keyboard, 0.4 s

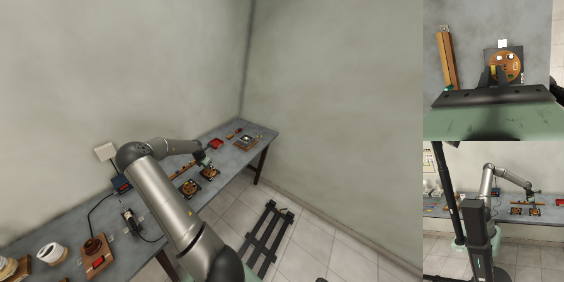R -34 674 649, 24 94 25, 73 0 -69, 15. Base. Camera 1522, 0 58 81, 100 0 0

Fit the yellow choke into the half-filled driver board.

> f2 x15
